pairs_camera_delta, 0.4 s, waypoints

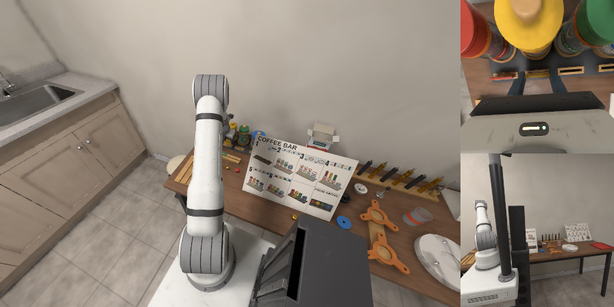R -16 -80 1033, 13 42 90, 92 29 -27, 49. Base. Head -66 47. Camera 757, 0 -68 -73

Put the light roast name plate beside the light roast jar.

position x=+0 y=+4 z=+4 grip=-10 | base forward=+0 left=+0 turn_left=+0.0 | head pan=+0.1 tilt=+0.0
